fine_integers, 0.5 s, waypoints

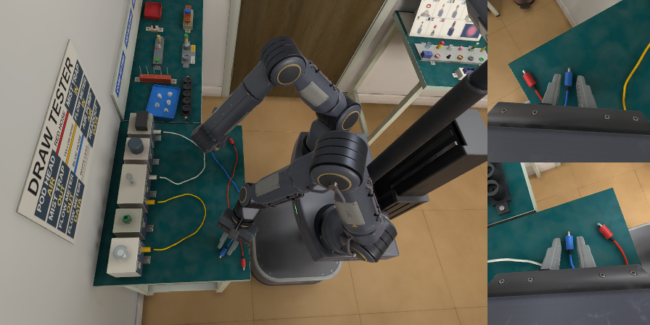R 459 -216 40, -13 -53 -84, -97 23 0, 25. L 422 182 41, 30 44 -85, 82 -58 -1, 25. Base. Camera 496 371 986, -14 -45 -88, -99 5 13
45887,-21632,3974,16436,-20786,4808,2496,42160,18211,4060,-24819,-12794,-7123,2496,0,0,0

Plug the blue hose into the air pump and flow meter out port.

45796,-21639,1539,16484,-20781,4824,2496,42150,18277,1681,-24836,-12802,-7134,2496,-18,-1,1
